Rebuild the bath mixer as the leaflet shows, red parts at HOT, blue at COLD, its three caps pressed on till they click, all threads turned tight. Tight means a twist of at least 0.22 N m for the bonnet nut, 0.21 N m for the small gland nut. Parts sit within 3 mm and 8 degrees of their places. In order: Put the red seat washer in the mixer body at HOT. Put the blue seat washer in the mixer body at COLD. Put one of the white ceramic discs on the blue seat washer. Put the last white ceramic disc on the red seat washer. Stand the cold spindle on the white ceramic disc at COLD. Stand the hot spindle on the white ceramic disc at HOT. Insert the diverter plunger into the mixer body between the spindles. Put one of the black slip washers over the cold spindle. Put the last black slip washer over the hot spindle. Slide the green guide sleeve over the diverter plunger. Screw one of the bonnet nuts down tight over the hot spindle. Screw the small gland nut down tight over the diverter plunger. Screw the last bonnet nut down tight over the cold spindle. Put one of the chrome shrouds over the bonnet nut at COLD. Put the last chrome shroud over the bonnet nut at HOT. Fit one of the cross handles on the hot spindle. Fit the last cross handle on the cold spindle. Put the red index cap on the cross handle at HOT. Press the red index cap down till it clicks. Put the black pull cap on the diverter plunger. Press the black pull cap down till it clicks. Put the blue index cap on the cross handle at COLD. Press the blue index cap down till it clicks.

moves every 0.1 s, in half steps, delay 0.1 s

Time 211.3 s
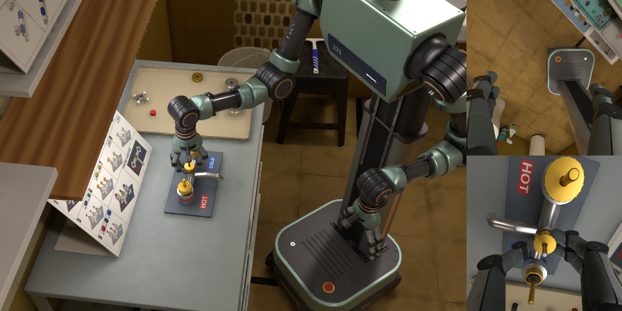C549 R465828520501600500400501492021t500480645i512518646m488518646e530781564 L588837464500600502452498588126t500575645i512426647m488426647e658782501

R501498502501612502500
R501498502501612502500t500527487i500480492m500480491
R501496502498612501500t500521491i500485495m500485494
R501498502498610501500
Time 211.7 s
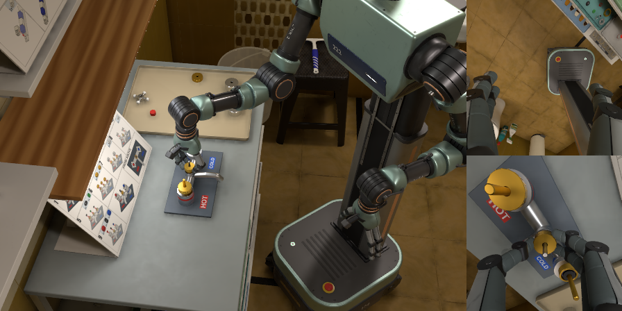C549 R465828520500600500434500575021t500480645i512518646m488518646e531781564 L588837463500600502452498588126t500575645i512426647m488426647e658782501

R501498502500612500500
R501498502500612500500
R501498502500612500500
R501498502500610500500
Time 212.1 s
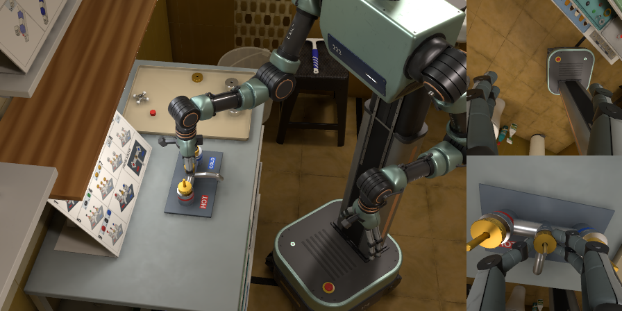C549 R465828520500600500501500600021t500480645i512518646m488518646e531781564 L588837463500600502452498588126t500575645i512426647m488426647e658782501

R503498503500610500500
R503498503500606500500
R503498501500562500500t500523490i500483493m500483493
R503498503500524500500t500525489i500481493m500481492
